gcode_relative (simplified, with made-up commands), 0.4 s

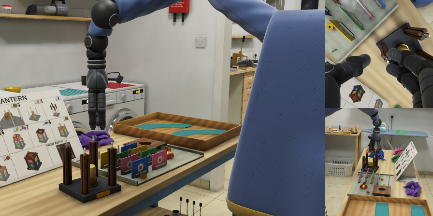R 697 50 205, -3 1 -100, -68 73 2, 29, tips 0 -26 177, 15 25 178, -15 25 178. Camera -242 975 506, 58 -79 -19, -80 -59 2

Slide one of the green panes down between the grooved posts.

G91 G1 X2.8 Y-44.4 Z-30.5 A0.1 B-0.3 C15.9 S28.8
